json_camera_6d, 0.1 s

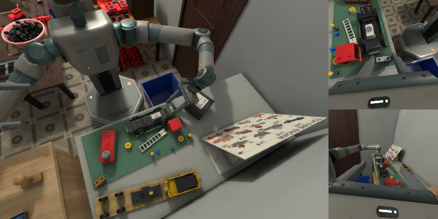R -466 -17 484, 96 -7 26, 17 90 -40, 128. L 38 -13 828, -60 52 61, -34 -85 40, 66. Base. Camera 1556, 8 -44 -90
{"right": {"position": [-0.466, -0.017, 0.484], "rotation": [0.213, -0.426, -0.879, 0.170, 0.902, -0.396], "gripper": 0.128}, "left": {"position": [0.038, -0.013, 0.828], "rotation": [-0.724, -0.027, -0.689, -0.344, -0.852, 0.395], "gripper": 0.066}, "base": [0.000, 0.000, 0.000]}

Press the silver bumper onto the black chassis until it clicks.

{"right": {"position": [-0.466, -0.017, 0.484], "rotation": [0.212, -0.427, -0.879, 0.170, 0.902, -0.397], "gripper": 0.128}, "left": {"position": [0.038, -0.013, 0.828], "rotation": [-0.725, -0.027, -0.688, -0.344, -0.851, 0.396], "gripper": 0.066}, "base": [0.000, 0.000, 0.000]}
